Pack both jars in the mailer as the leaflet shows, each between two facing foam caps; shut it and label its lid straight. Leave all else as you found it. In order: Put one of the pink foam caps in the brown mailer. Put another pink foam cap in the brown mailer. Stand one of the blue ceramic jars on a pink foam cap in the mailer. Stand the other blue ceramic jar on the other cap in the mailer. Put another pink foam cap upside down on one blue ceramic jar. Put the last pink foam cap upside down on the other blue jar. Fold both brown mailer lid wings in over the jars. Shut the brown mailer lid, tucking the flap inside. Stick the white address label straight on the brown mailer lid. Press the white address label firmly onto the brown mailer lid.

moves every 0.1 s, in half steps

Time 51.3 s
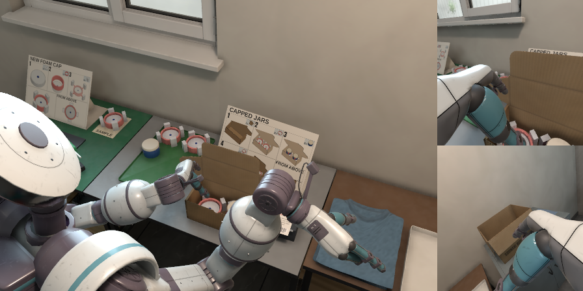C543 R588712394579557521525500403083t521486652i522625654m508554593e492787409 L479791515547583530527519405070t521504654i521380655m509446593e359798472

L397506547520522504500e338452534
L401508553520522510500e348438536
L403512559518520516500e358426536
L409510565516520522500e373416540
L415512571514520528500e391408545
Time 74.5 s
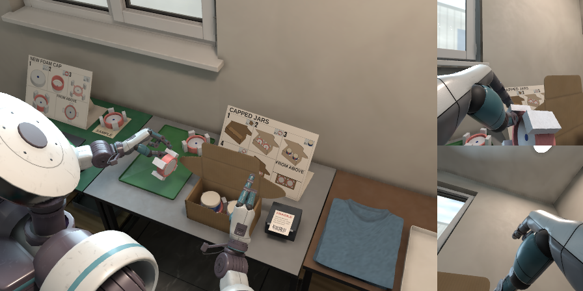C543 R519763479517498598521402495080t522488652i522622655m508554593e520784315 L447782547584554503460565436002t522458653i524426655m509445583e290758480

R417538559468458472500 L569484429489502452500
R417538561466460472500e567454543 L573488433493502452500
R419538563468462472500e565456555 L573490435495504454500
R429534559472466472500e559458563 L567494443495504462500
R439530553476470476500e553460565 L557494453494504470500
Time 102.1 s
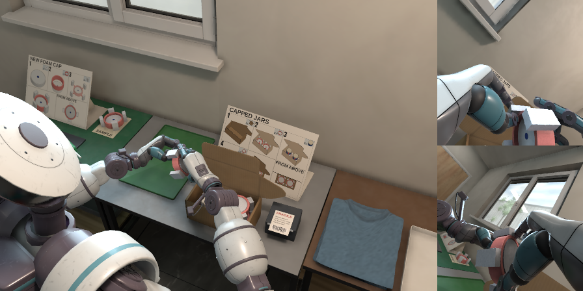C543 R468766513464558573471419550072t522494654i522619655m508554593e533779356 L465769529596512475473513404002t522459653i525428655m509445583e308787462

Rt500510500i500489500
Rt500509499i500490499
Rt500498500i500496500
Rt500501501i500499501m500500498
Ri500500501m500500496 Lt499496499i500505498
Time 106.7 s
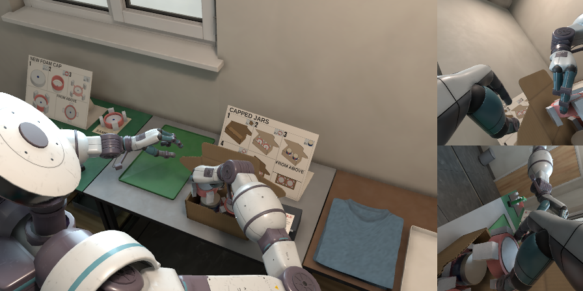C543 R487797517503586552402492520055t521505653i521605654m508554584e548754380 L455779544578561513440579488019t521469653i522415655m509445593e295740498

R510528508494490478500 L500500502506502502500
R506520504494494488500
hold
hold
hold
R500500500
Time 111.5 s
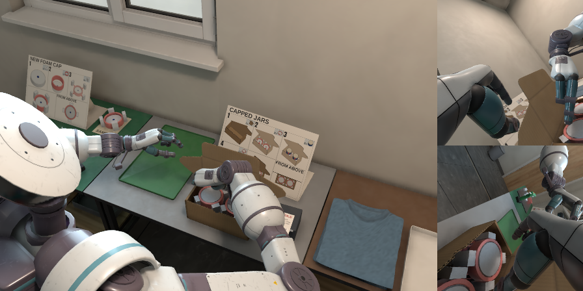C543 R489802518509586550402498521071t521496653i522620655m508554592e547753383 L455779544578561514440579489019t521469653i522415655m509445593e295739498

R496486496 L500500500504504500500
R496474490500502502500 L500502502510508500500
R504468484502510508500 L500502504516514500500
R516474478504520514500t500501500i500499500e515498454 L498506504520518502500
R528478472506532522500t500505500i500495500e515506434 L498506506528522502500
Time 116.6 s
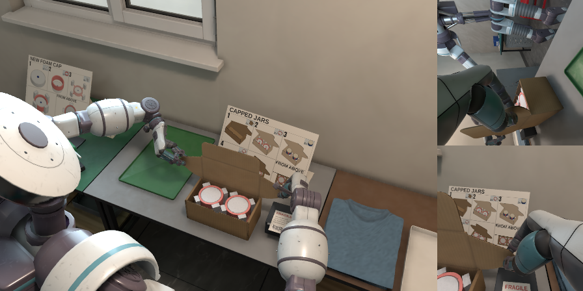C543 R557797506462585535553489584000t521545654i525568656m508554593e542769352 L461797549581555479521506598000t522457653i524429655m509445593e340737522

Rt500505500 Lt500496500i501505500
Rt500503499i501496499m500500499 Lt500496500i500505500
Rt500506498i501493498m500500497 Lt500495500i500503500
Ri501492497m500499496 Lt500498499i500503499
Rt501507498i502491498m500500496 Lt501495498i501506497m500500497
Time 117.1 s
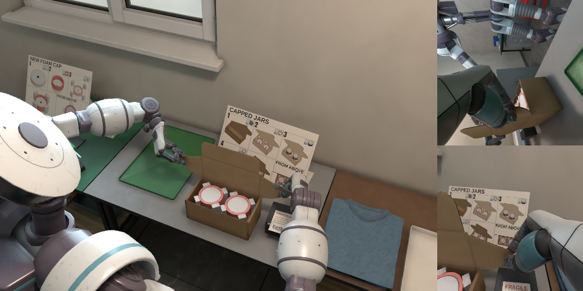C543 R557797506462585535553489584000t521547654i525566655m508554591e542769352 L461797549581555479521506598000t521454654i525434656m509445593e340737522

Ri501492498m500500496 L502500500t501494498m500501496
Rm500500496 Li500502499m500500496
Rm500500496 Lt501493498m500500496
hold
Rm500500496 Lm500500496
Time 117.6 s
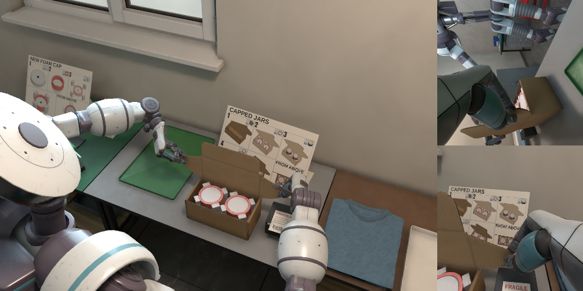C543 R557797506462585535553489584000t521547654i525566655m508554584e542769352 L461797549581555479521506598000t521455654i525436655m509446587e341737522

hold
R496500494500506502500 L498500492498492498500m500500496
R488500482502518504500m500501499 L494502480498478496500
R478500472502528506500 L490502468496468496500e420494479
R474500468504532508500 L491500460496464494500
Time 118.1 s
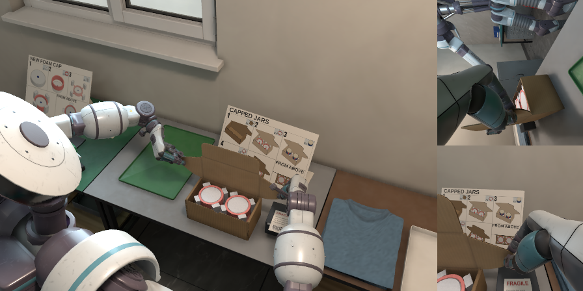C543 R556797503464584540562490578000t521547654i525566655m508555581e540772347 L460798547584554489509507599000t521456654i525437655m509446582e331736520

R472500472504532508500 L493500460496464494500t502492498m500499499
R472500476506532508500 L495502462494464492500
R470500478506534508500 L497500462494464492500
R464502478506536508500e442552481 L501502458496462492500
R460502479506536506500 L505500454498460492500
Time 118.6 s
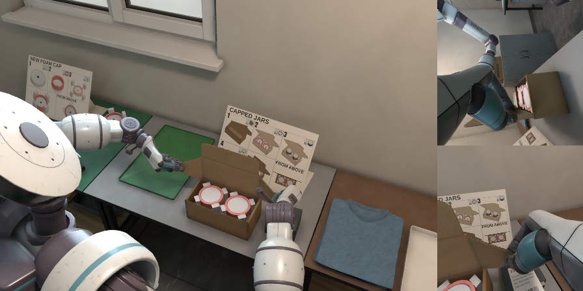C543 R550797496472580553583492556000t520548653i525566656m508555581e528783340 L459798538585550515477511597000t521456654i525437654m509445581e313735513

R458502479508538506500 L509500454498458490500
R458502483508540506500 L513502456496458492500
R456502487508540504500 L515502458496458494500
R456500491506540502500 L521500460496458496500
R456502495504542502500e403554537 L525500462494458500500
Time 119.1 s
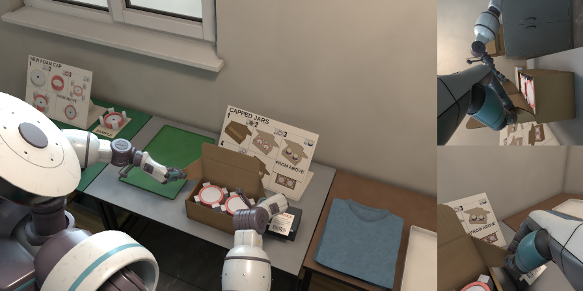C543 R541797492488575565597494524000t521547653i525567656m508555581e507799341 L462798529576547544444515581000t521456654i525437654m509445581e303735507

R456500497504542502500e403546545 L528498464494458500500
R458502501504542502500e403542551 L528498466494458500500
R458504503504540502500e405536553 L528500468492460500500
R458504507506540502500e423526551 L530500472494462500500
R460502511506538500500e451512547 L532500476494462500500
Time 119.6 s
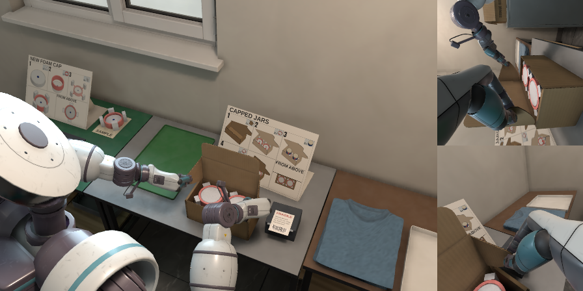C543 R532797492511572569599496489000t521547654i525567656m508555581e484808353 L468797522556551565419519555000t521456654i525437654m509445581e309737510

R462504511506536500500e475504546 L534502478494464500500
R464504514506536500500e485500548 L534500480496464498500
R466506516506536500500e491498552 L534502480496464498500i500499500
R472502514504528500500e493496546 L528500484496472498500
R484502508e498496526 L516500488498486500500
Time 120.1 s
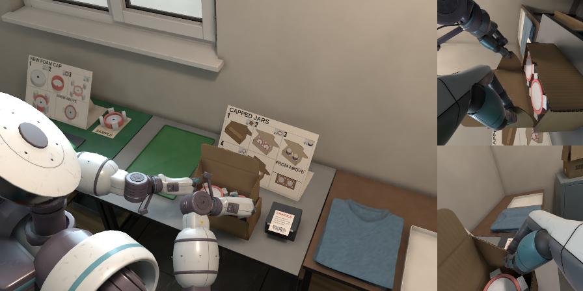C543 R524798495531568566591497460000t521547654i525567656m508555581e480808364 L475798518535554577406522528000t521456654i525437655m509445581e322749510

R494500504500504500500e500498510
R498500502
hold
hold
R496508498504500498500e506500488 L502506496502498500500
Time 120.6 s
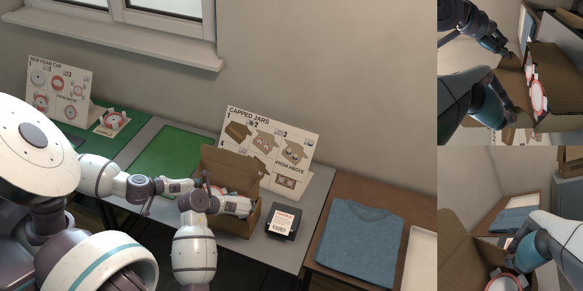C543 R524798495533568565591497458000t521547654i525567656m508555581e480808365 L475798517534554577406522526000t521456654i525437655m509445581e323750510

R492516494510502494500e512500476 L498514492504494500500
R490524490512504492500e506502468 L496520488506494500500
R492522490512502492500 L496518488506494500500
R494522492510500492500 L496518490
R494524492510498492500 L494520492504498502500
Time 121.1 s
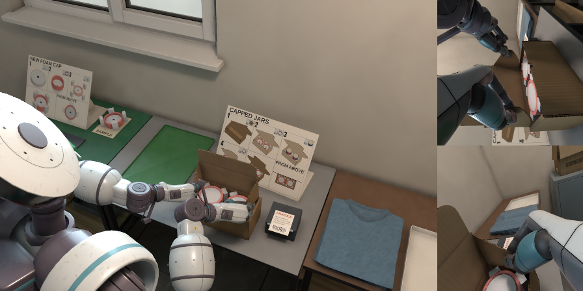C543 R522802493538560570590495456000t522547654i525567656m508555581e481809358 L474801515530551581405521522000t521455654i525437655m509445581e324755507

R496526490510496490500 L492522492504502502500
R500526490510494490500 L492522494504504504500
R502526490508492490500 L492522494502504504500
R502524490508492490500 L492520496502504504500
R502516494 L496514498
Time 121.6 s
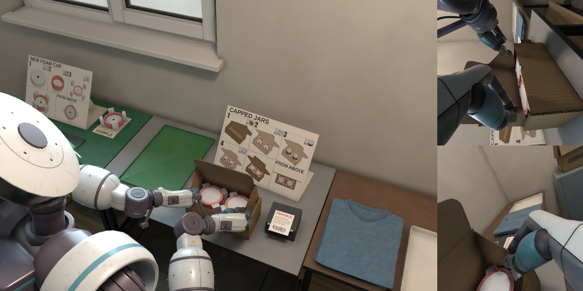C543 R522807490539551577591491459000t522547654i525567656m508555581e482809348 L472807513530549581405517525000t521455654i525437655m509445581e323756506

hold
R500502502
L500502500500500500500
hold
hold
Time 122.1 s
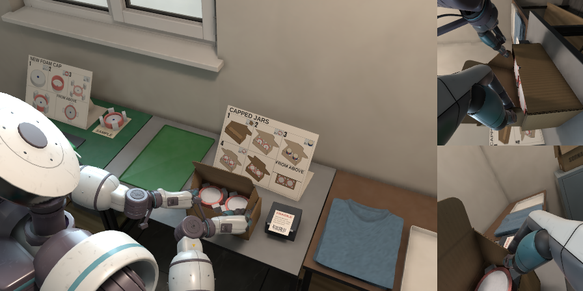C543 R522808490539550578591491460000t522547654i525566656m508555581e482809347 L472807513531549582405517526000t521455654i525437655m509445581e322756506

Lt503493498
Lt501497499
Lt500501500
Li500499500
Li499497501
Lt500499499
Lt500501500i499495502
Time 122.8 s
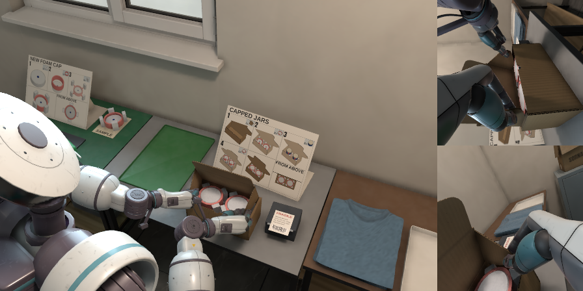C543 R522808490539550577591491460000t522547654i525566656m508555581e482809347 L472807513531549581405517526000t520458654i525436655m509445581e322756506

Lt501505500i499492501m500501502
Lt501508499i498485501m500501506
Lt502507499m500501509
Li499493499
Li500500499m500501504
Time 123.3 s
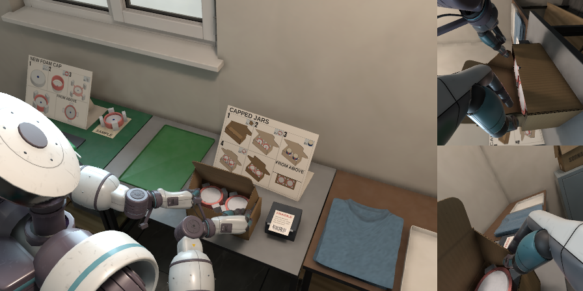C543 R522808490539550577591491460000t522547654i525566656m508555581e482809347 L472807513531549581405517526012t521467653i523422656m509446589e322756506

L500500500t500501500i500500499m500500503
L494494492t500503500i500496499
L486488480t500507500i499492499
L476480466i499493500
L473474458496500498500t500502500
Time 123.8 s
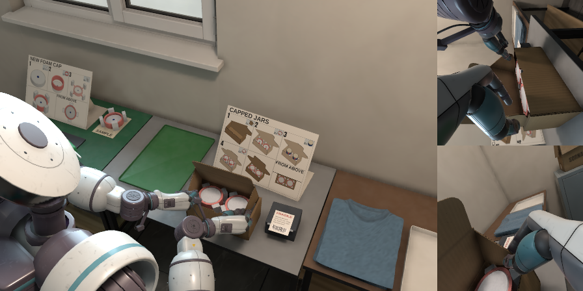C543 R522808490539550578591491460000t522547654i525566656m508555581e482809347 L468804508531549581405517526022t522473653i523416655m509446592e320756505

L476472468486502494500
L486474484472504488500t500498500i500499500
L496470498460506481500t500497500
L500464502452510477500
L502458506448512477500
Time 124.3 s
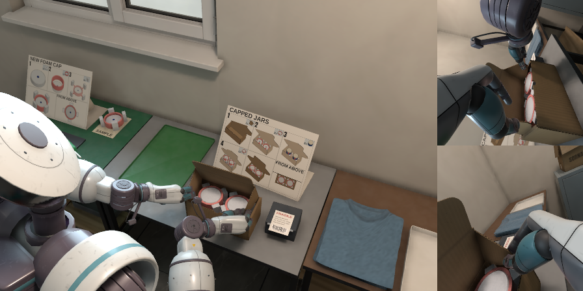C543 R522808490539550578591491460000t522547654i525566656m508555581e482809347 L466797504543566562410537522019t522470653i523415655m509446592e311749505

L504454508446514477500e462444509
L508446510446514477500
L512438510446514479500
L518422510444510479500
L524410512444504481500
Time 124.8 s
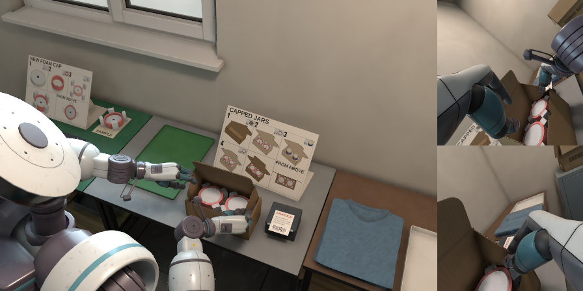C543 R522808490539550578591491460000t522547654i525566656m508555581e482809347 L470781504560577522420560507019t522470653i523415655m509446592e305737507

L528406514448490485500
L528412514452474491500
L524430512458462497500e524508510
L518448510462456499500e530520508
L512466512466452502500
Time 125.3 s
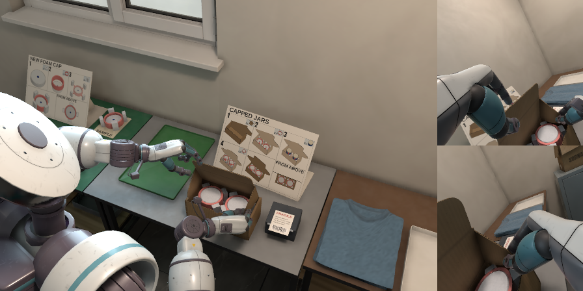C543 R522808490539550577591491460000t522547654i525566656m508555581e482809347 L476763507560579508428558462019t522470653i523415655m509446592e309735511

L508480514466452500500
L506488516464454498500
L504494518464454496500
L502498516466458494500
L500502516468464492500
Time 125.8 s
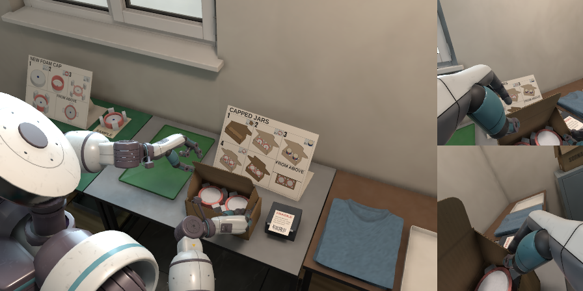C543 R522808490539550577591491460000t522547654i525566656m508555581e482809347 L477760510561579505452541423019t522470653i523415655m509446592e318746510

L500504516476474492500
L500506512482484494500e506514496
L502514512492492496500e500506496
L504526514e498508494
L506536514e498512492
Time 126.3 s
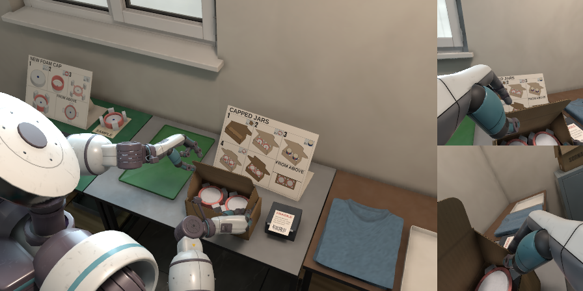C543 R522808490539550577591491460000t522547654i525566656m508555581e482809347 L477764514564577502462534414019t522470653i523415655m509446592e319750508

L506536516500500500500i500501500e500514494
L506532516t500497500i501505500e500512494
Rt499507498 L506532516t500496500
L506520510i500505500
L502512504t500497500i500505500
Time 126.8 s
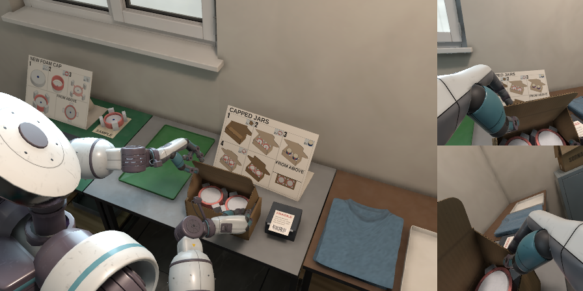C543 R522808490539550577591491460000t522547654i525566656m508555581e482809347 L479771517564577502461534414013t522466653i523420655m509446592e319753507

Lt499497500i500505500
Li501505500
Lt500497500i501505500
Lt500497500i500505500
Lt500496500i500501500
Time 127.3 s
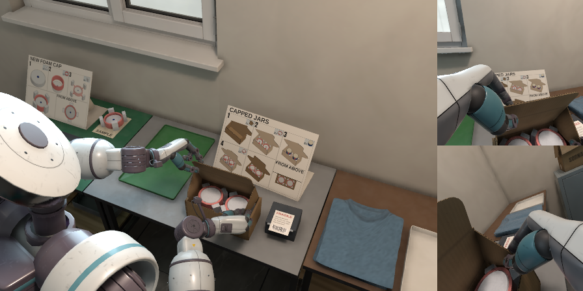C543 R522808490539550577591491460000t522547654i525566656m508555581e482809347 L479771517564577502462534414005t521462653i524427655m509446592e319753507

Li500499500
Lt500496501
Lt500496501
Lt500495500
Lt500494500
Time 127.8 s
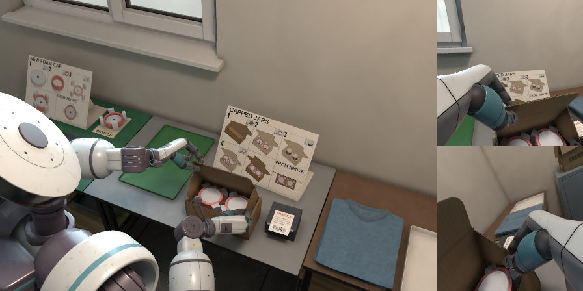C543 R522808490539550577591491460000t522547654i525566656m508555581e482809347 L479771517564577502462534414000t521455654i524426655m509446592e319753507

Lt500494500
Lt500495500
Lt500497499i500504499
Lt501491497i502512497m500500498
Lt502483493i504520493m500501496
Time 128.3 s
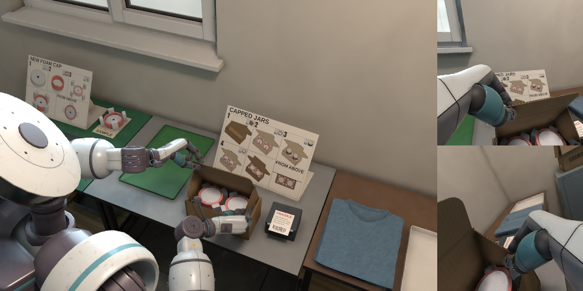C543 R522808490539550577591491460000t522547654i525566656m508555581e482809347 L479771517564577502462534414000t522449653i525429655m509446591e319753507

Lt503476490i505525490
Lm500500496
Lt501478490m500500496
Lm500500496
Lt500476489i489521490m500500496
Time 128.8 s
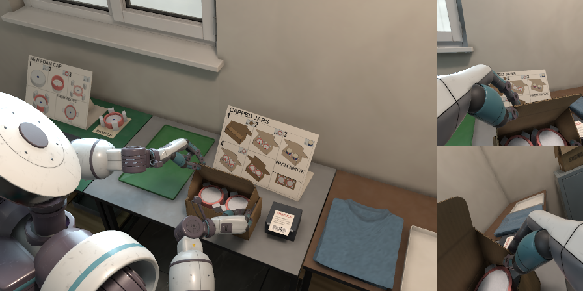C543 R522808490539550577591491460000t522547654i525567656m508555581e482809347 L479772517564577503462534414000t525450653i539434654m509447585e320754506

hold
L498500496510502496500t504475490m500500496
L496506494522502490500t509475490i502520491m500499497
L492510490532500486500
L492512488536500484500m500499498
